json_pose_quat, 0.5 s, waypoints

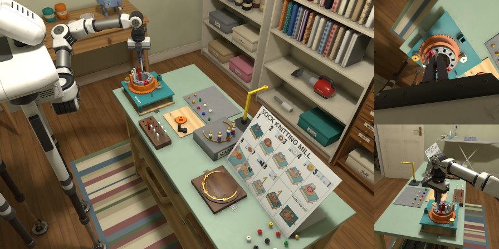R 679 175 202, 0 0 -100, 86 -50 0, 5. Base. Camera 179 -1167 1083, 36 62 -69, 86 -50 0
{"arm": {"position": [0.679, 0.175, 0.202], "rotation": [0.001, 0.867, 0.499, 0.002], "gripper": 0.005}, "base": [0.000, 0.000, 0.000]}

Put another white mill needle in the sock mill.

{"arm": {"position": [0.680, 0.175, 0.193], "rotation": [0.001, 0.867, 0.499, 0.003], "gripper": 0.000}}
